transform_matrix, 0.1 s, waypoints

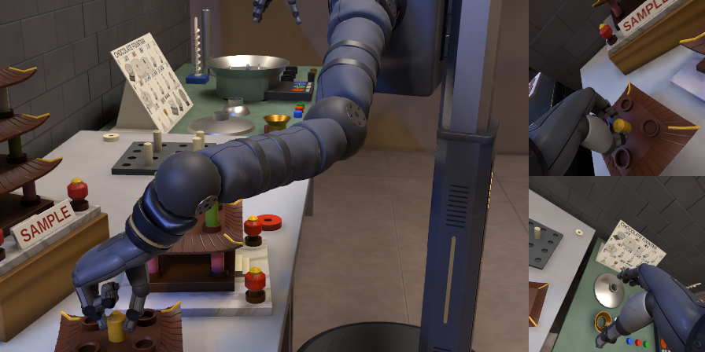R 438 -319 316, 0 0 -100, 100 5 0, 96, tips 15 -12 123, 21 106 124, 4 106 125, -13 107 122, -28 104 102. L 217 829 82, 0 0 -100, -98 -21 0, 8, tips 15 -29 124, 15 -62 125, 6 -44 67, -9 -40 59, -21 -39 53. Base. Camera -232 1452 540, 35 -87 -34, -93 -37 0
right matrix: -0.051 0.999 0.001 0.438 0.999 0.051 0.001 -0.319 0.001 0.001 -1.000 0.316; gripper: 0.096; thumb: 0.015 -0.012 0.123; index: 0.021 0.106 0.124; middle: 0.004 0.106 0.125; ring: -0.013 0.107 0.122; little: -0.028 0.104 0.102
left matrix: 0.213 -0.977 0.002 0.217 -0.977 -0.213 0.004 0.829 -0.003 -0.003 -1.000 0.082; gripper: 0.008; thumb: 0.015 -0.029 0.124; index: 0.015 -0.062 0.125; middle: 0.006 -0.044 0.067; ring: -0.009 -0.040 0.059; little: -0.021 -0.039 0.053
base: 0.000 0.000 0.000

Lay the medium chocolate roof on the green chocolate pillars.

right matrix: -0.051 0.999 0.001 0.437 0.999 0.051 0.002 -0.319 0.001 0.001 -1.000 0.316
left matrix: 0.198 -0.980 -0.005 0.228 -0.980 -0.198 0.002 0.802 -0.003 0.004 -1.000 0.172; gripper: 0.000; thumb: 0.017 -0.049 0.118; index: 0.018 -0.043 0.119; middle: 0.006 -0.044 0.063; ring: -0.010 -0.041 0.057; little: -0.021 -0.040 0.052
